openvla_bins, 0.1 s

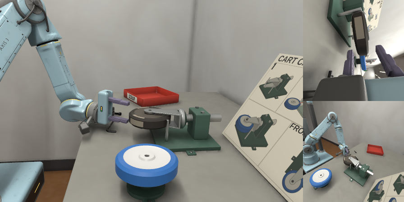R -85 56 739, 93 18 -32, 9 -95 -29, 46. Base. Camera 305, 4 -96 -27

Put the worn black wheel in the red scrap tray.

136 129 125 127 128 129 162 128 128 128
